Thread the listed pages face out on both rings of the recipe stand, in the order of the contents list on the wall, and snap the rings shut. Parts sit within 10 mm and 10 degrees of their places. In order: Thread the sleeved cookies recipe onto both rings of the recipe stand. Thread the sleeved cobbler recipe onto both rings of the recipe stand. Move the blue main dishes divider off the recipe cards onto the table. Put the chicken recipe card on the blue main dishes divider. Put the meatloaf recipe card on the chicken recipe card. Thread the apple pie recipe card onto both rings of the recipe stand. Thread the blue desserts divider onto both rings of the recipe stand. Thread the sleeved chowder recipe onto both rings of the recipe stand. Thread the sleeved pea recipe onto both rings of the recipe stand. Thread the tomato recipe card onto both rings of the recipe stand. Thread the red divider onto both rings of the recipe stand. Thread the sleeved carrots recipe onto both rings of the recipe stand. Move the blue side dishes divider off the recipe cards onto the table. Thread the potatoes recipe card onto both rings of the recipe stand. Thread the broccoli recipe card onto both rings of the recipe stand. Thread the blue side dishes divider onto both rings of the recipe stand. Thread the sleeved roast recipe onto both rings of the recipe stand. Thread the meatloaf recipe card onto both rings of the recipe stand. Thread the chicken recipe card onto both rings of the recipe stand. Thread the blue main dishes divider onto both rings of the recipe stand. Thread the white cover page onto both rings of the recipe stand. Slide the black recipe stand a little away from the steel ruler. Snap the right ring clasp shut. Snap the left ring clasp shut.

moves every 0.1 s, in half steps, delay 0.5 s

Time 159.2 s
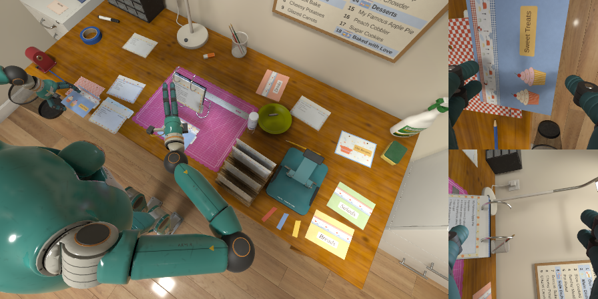C570 R453664358490509599511401510119t500431646i512568647m488568647e504652237 L310725400520596522444529423090t500554646i512447647m488447647e259621349

R470502592478550493500e396496659 L472508480532504473500t500497500i500504500m500505500
R470504599480550493500e381484646 L472510480534506471500t500497500i500504500m500505500
R484506597486542493500e391482613 L472510480534506471500t500497500i500504500m500505500
R510516586493528498500e426488566 L474512480532504471500t500497500i500505500m500505500
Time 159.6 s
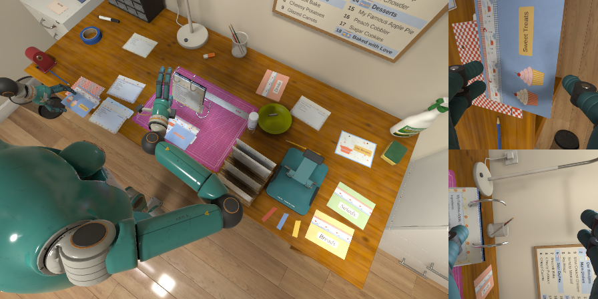C570 R450664372513515598511402513119t500431646i512568647m488568647e499659262 L308726398533588534446547430082t500551645i512451647m488452647e256616344

R531516562498514499500e468492527 L477510481532504471500t500496500i500505500m500505500
R535510532e497496503 L479512483534506471500i500505500m500505500
R525506510e511500493 L484516487534506471500t500495500i500505500m500505500
L490522492534506471500t500495500i500505500m500505500
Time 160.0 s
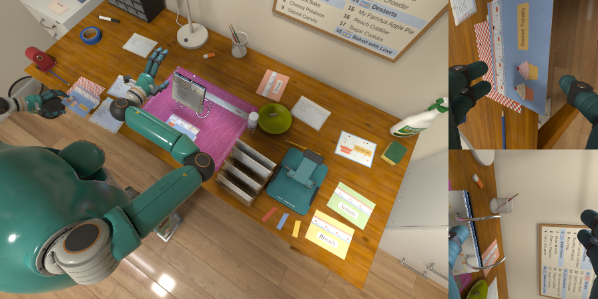C570 R444664392546527585514404523119t500431646i512568647m488568647e479659294 L302727394551570551456571445073t500547645i512456647m488458647e246627327

R497498495 L495526497534506471500t500495500i500505500m500505500
R481492482 L498530500534506471500t500495500i500505500m500505500
R482488463 L508530506530506474500t500495500i500505500m500505500
R498486445 L519524516524504479500t500495500i500506500m500505500
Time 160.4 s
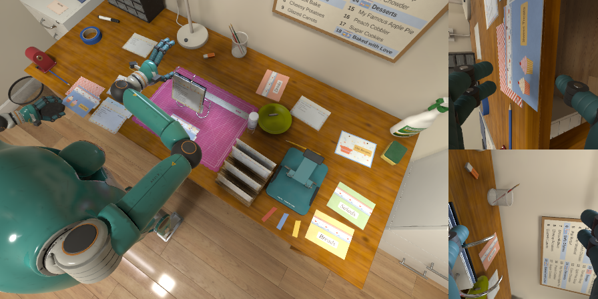C570 R449667402554529579515404525119t500431646i512568647m488568647e469657303 L297729390565544562472590466064t500543645i512461647m488463647e244638318

R531490434e550504460 L527514524515502488500t500495500i500506500m500506500
R568496437e569500441 L532506527507500494500t500495500i500506500m500506500
R583504462e565498440 L530502527t500495500i500506500m500506500
R574512506e538496463 L524500521t500495500i500506500m500506500
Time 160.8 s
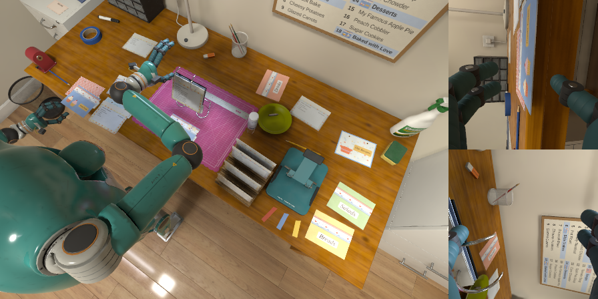C570 R447666400554528579515404524119t500431646i512568647m488568647e469657302 L297734390574513566492599490052t500537645i512467647m488469647e249659314

R552516532e515496486 L514500513t500495500i500506500m500506500
R538512525 L506500507t500495500i500506500m500506500
R527506508 Lt500495500i500506500m500506500
R518502497 Lt500495500i500506500m500506500
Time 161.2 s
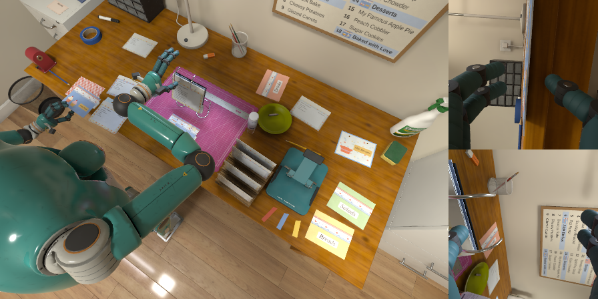C570 R456664387554528579515404524119t500431646i512568647m488568647e479658294 L303737395576500565500600500040t500531646i512473647m488476647e256673317

R503498495 Lt500495500i500506500m500506500
R487496491 Lt500495500i500506500m500506500
R475492475 Lt500495500i500506500m500506500
R465484451500498500500e506502490 Lt500495500i500506500m500506500
